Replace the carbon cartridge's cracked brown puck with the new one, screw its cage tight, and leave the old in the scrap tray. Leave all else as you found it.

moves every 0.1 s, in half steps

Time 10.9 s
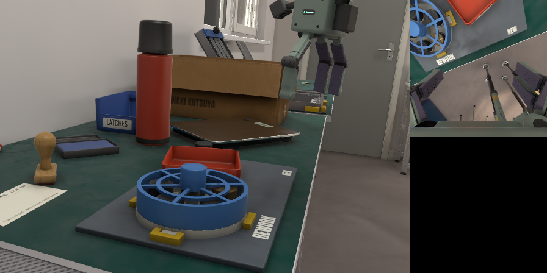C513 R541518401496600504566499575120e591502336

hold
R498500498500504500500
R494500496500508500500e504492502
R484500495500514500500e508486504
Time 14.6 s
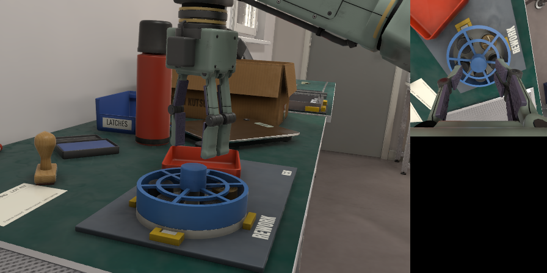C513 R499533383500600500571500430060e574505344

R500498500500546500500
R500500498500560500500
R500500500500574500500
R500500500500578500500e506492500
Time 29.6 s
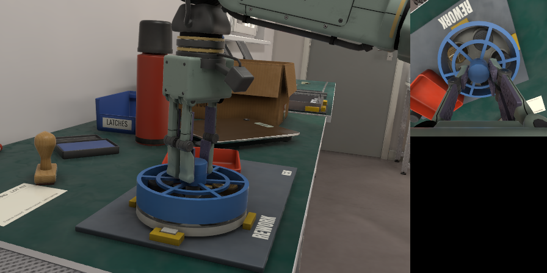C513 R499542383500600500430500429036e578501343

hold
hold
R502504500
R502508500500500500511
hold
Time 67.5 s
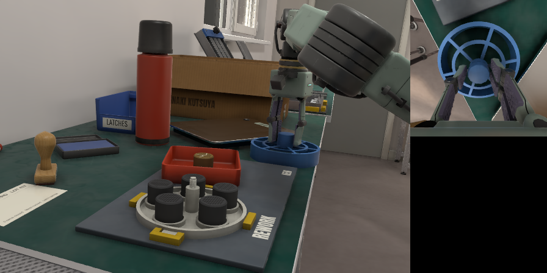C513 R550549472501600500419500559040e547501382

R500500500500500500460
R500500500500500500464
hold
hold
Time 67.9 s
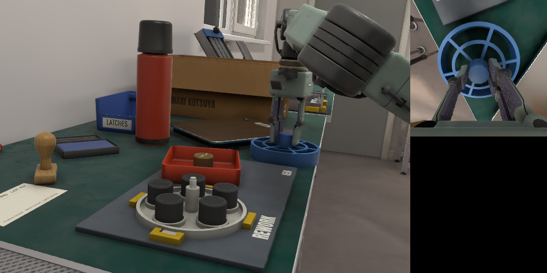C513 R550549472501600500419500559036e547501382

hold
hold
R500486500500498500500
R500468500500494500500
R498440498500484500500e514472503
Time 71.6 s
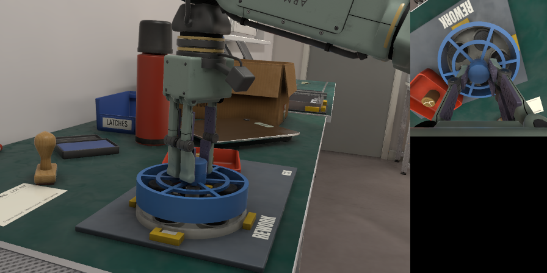C513 R499542382500600500430500428036e577505343

hold
hold
R500506500500518500500
R500506500500540500500
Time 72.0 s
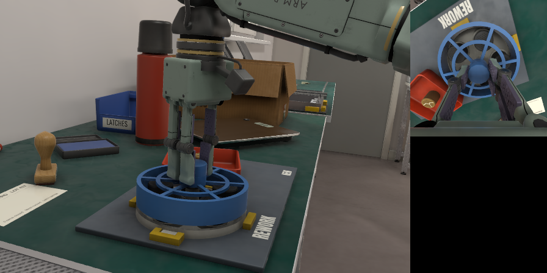C513 R499543382500600501428500431036e577505342

R500506500500568500500
R500506500500588500500
R500504500500602500500e498506500
R500504500500610500500
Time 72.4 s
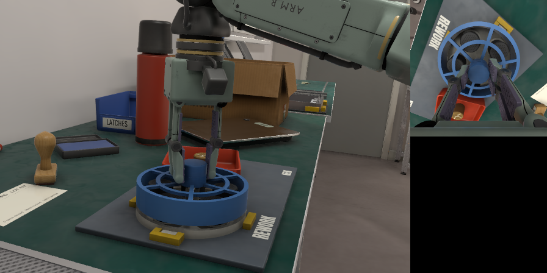C513 R499543382500600501404500472036e576507342

R500504500500616500500e502504498
R500504500500616500500e504494500
R500504500500616500500
R500504500500618500500e498508498
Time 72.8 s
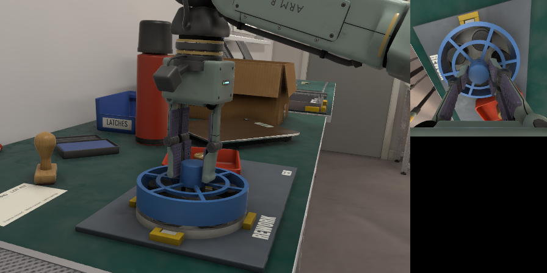C513 R499543382501600500414500551036e576507342

R500504500500618500500e502496500
R500504500500616502500
R500504500500618502500e504500498
R500504500500616500500e502498500
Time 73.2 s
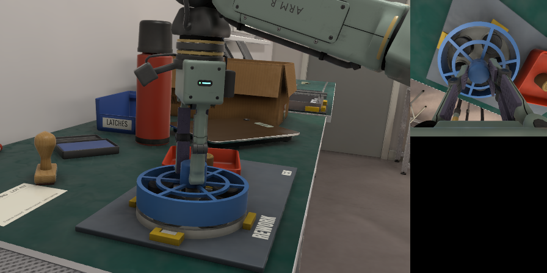C513 R499543382500600500490500599036e576508342

R500504500500616500500
R500504500500616500500e500504498
R500502500500616500500e502496500
R500502500500618500500
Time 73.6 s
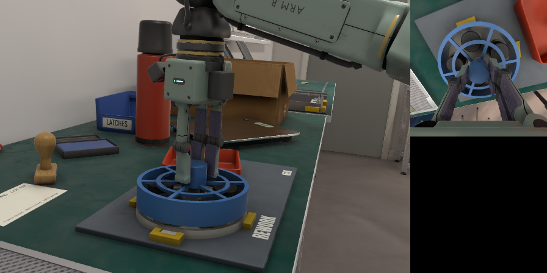C513 R499543382500600500558500581036e576507342

R500502500500616500500e500504498
R500502500500616500500e502498500
R500502500500618500500
R500502500500614500500e502496500
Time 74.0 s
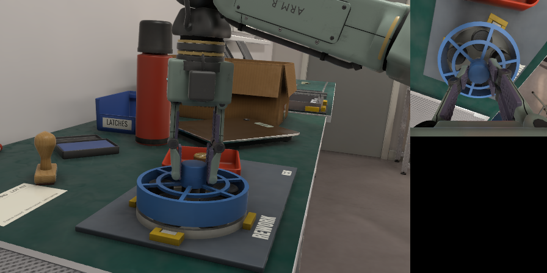C513 R499543382500600500600500500036e576509342

R500502500500614500500e502494500
R500502500500616500500
R500502500500616500500e500500500
R500502500500614500500
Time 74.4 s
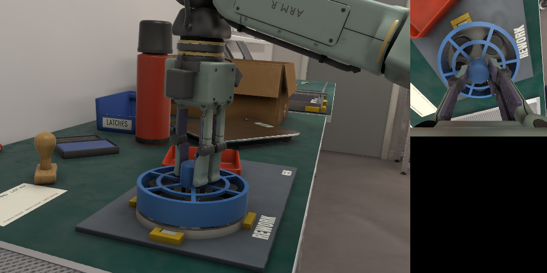C513 R499543382500600500568500427036e576508342

R500502500500616500500e494508500
R500502500500614500500e502496500
R500500500500604500500
R500500500500590500500e498502500
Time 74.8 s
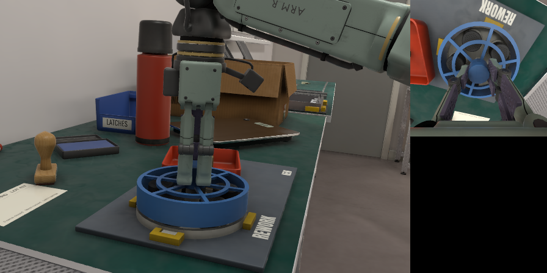C513 R499543382500600500496500400036e576508342

R500500500500566500500
R500500500500540500511
R500500500500520500500
hold
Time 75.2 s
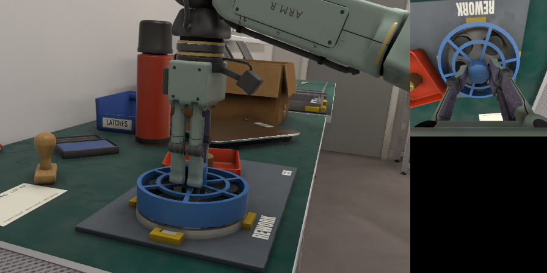C513 R499543382500600500463500407039e575510342

hold
R500500502500498500500
R500500500500484500500
R500500500500464500500
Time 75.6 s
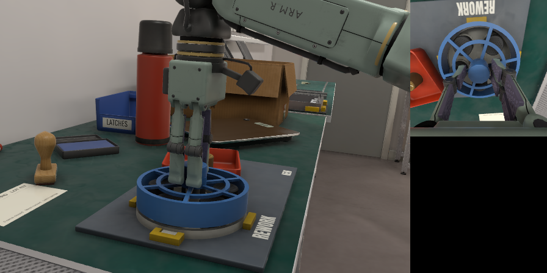C513 R499543382500600500466500406047e575509342

R500500500500438500500
R500500500500420500500
R500500500500404500500
R500500500500398500500
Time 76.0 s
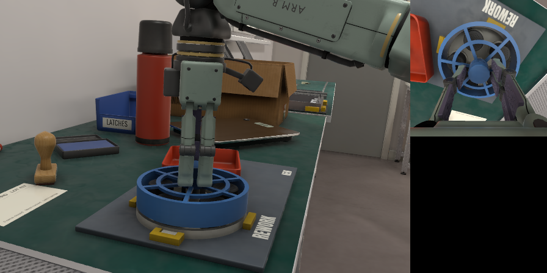C513 R499543382500600500510500400047e576506342

R500500500500392500500e512468507
R500500498500392500500
R500500498500394500500e502498500
R500500500500392500500
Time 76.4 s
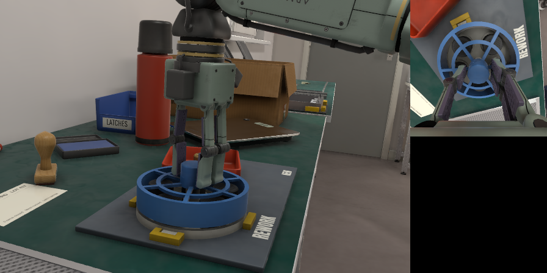C513 R499543382500600500582500442047e578502343

R500500502500392500500e498512496
R500500500500392500500
R500500500500392500500e500500500
R500500500500390500500e498504500
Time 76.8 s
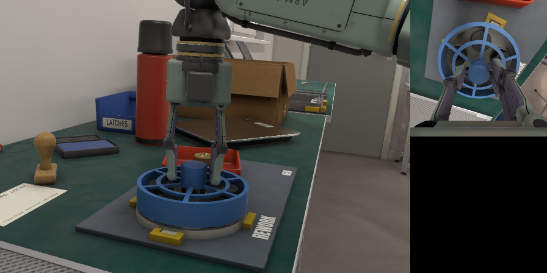C513 R499543382500600500599500516047e578502343

R500500500500394500500
R500500500500394500500e498502500
R500498500500392500500e498504498
R500502500500392500500
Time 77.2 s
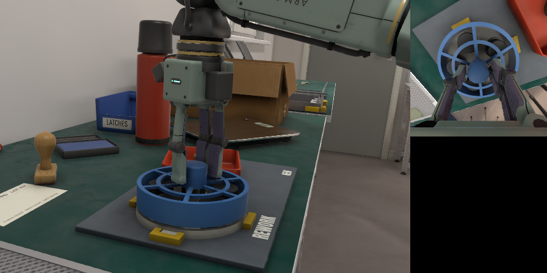C513 R499543382500600500560500580047e578503343

R500502500500392500500e498502500
R500500500500392500500e500502500
R500500500500392500500e500500500
R500500500498390500500e498502500
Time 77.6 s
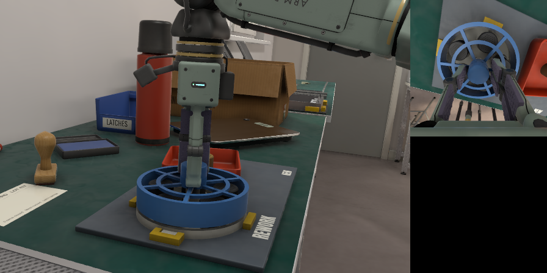C513 R499544382500600500497500600047e578502343

R500500500500392500500
R500500500500396500500e500502500
R500498498500406500500e498506498
R500500502500416500500
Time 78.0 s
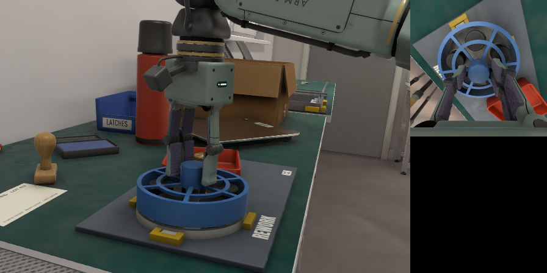C513 R499543382500600500424500565047e578503343

R500500500500440500500
R500500500500464500500
R500500500500482500500
hold
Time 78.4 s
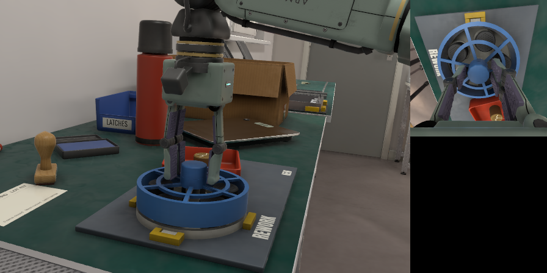C513 R499544382500600500408500539047e578501343

hold
R500500500500502500460
R500500500500500500460
R500500500500500500460
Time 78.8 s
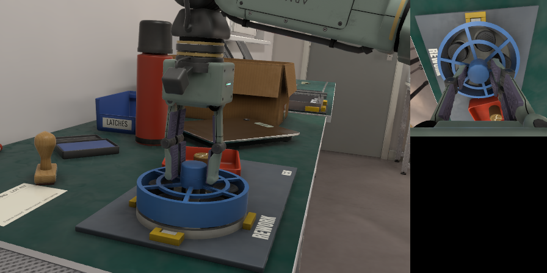C513 R499543382500600500407500538044e578501343

R500500500500500500460
hold
hold
hold
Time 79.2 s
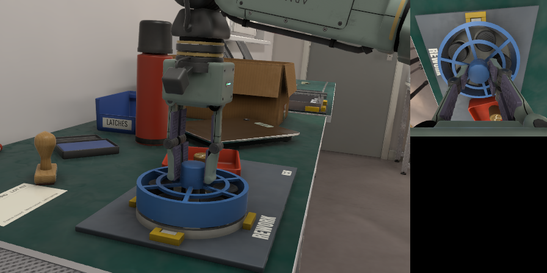C513 R499543382500600500407500538036e578501343

hold
R500500500500518500500
R500500500500538500500
R500500500500562500500
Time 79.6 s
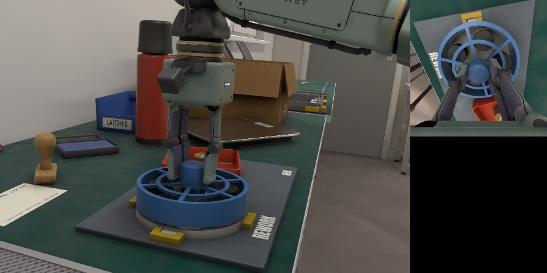C513 R499543382500600500413500549036e578502343

R500500500500578500500
R500500500500596500500
R500500500500604500500
R500500500500606500500
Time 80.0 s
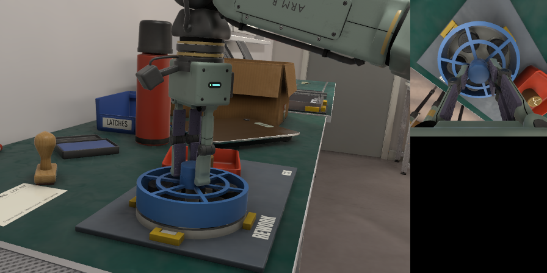C513 R499544382500600500451500587036e576506342

R500500500500608500500e498504500
R500500500500608500500
R500500500500608500500
R500500500500606500500e500498500
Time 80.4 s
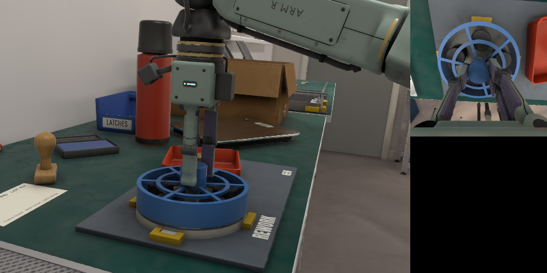C513 R499544382500600500525500597036e575509342

R500500500500606500500e506490500
R500500500500608500500
R500500500500606500500e500498500
R500500500500606500500e500494502
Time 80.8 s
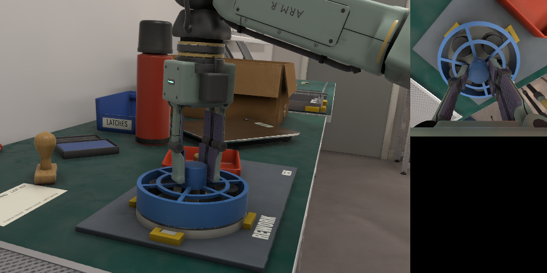C513 R499544382500600500590500544036e576508342

R500500500500608500500
R500500500500606500500e502498500
R500500500500606500500e504494500
R500500500500608500500
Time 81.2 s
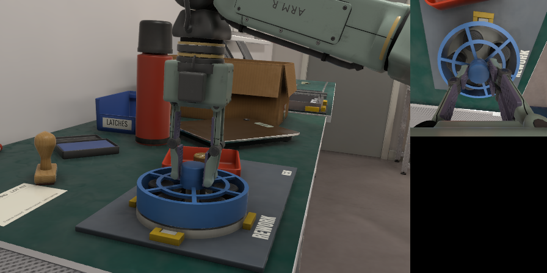C513 R499544382499600500595500469036e576508342

R500502500500604500500e500498500
R500502500500606500500e500494502
R500502500500608500500
R500502500500606500500e502498500
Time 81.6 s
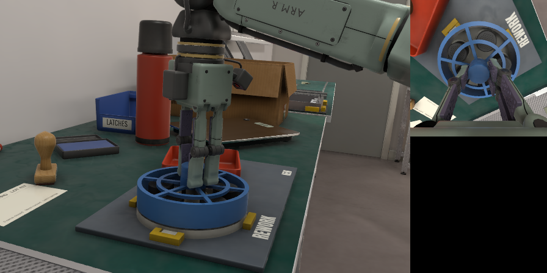C513 R499544382500600500547500412036e576509342

R500502500500604500500
R500502500500596500500e498504500
R500502500500582500500
R500500500500560500500
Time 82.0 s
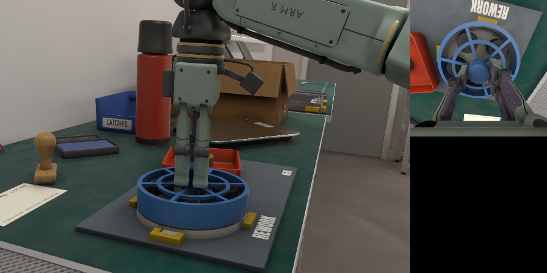C513 R499544382500600500481500402036e575509342

R500500500500538500511
R500500500500518500500
hold
hold
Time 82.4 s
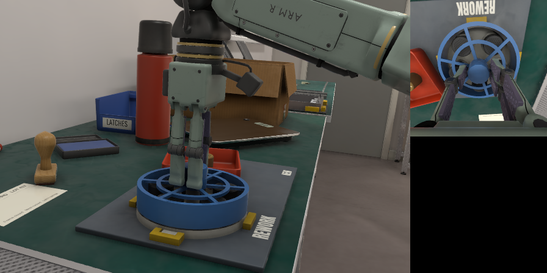C513 R499544382500600500464500407043e575511342

R500500500500498500500
R500500500500482500500
R500500500500462500500
R500500500500438500500
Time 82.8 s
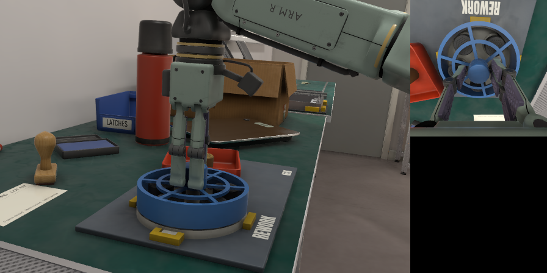C513 R499544382500600500472500404047e575510342

R500500500500418500500
R500500500500402500500
R500500500500394500500
R500500500500390500500e514468505
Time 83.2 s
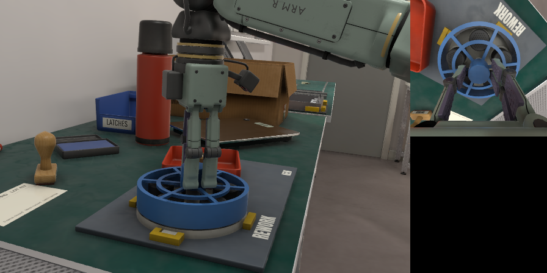C513 R499544383500600500541500409047e577506342

R500500500500388500500
R500500500500390500500e504490502
R500500500500390500500
R500500500500390500500e498506498
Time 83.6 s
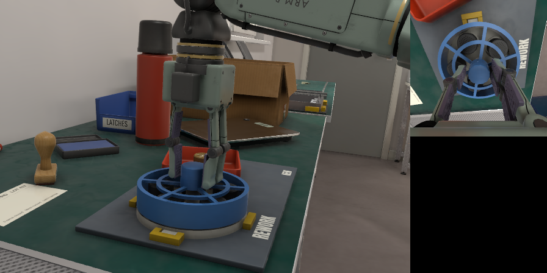C513 R499544383500600500594500465047e578502343

R500498500500390500500e498508498
R500500500500388500500
R500500500500388500500e498502500
R500500500500392500500
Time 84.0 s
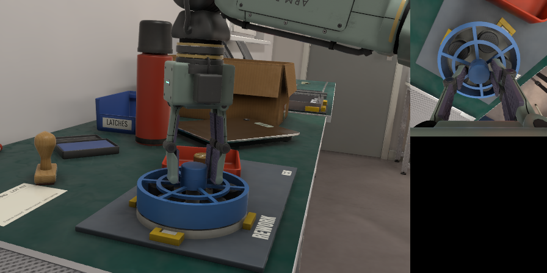C513 R499544382500600500594500533047e578502343

R500502500500390500500e500498500
R500500498500390500500e498504498
R500498500500392500500
R500500500500390500500e498508498
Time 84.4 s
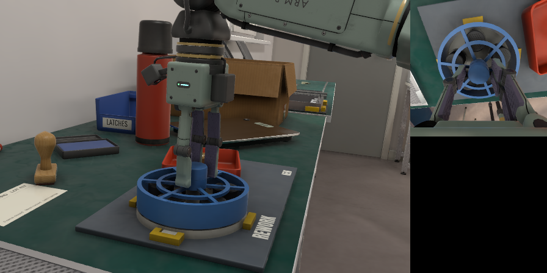C513 R499544382500600500535500594047e578502343

R500500500500390500500
R500502500500390500500e502500500
R500500500500388500500e498504500
R500500502500392500500
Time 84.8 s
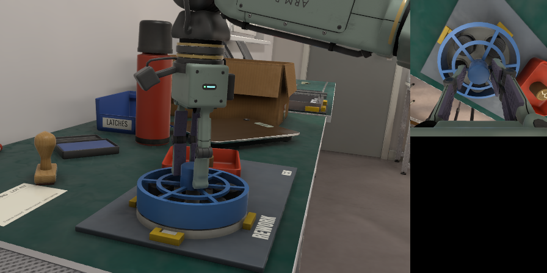C513 R499544382500600500457500590047e578503343

R500500500500392500500e498500500
R502498498500390500500e498502498
R500500500500390500500
R500502500500402500500e498502500
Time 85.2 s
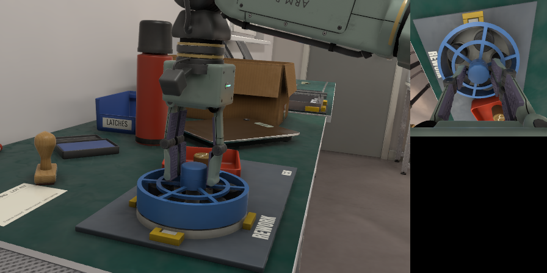C513 R499544382500600500410500543047e578502343

R500500500500414500500e496510498
R500500500500440500500
R500500500500462500500
R500500500500480500500
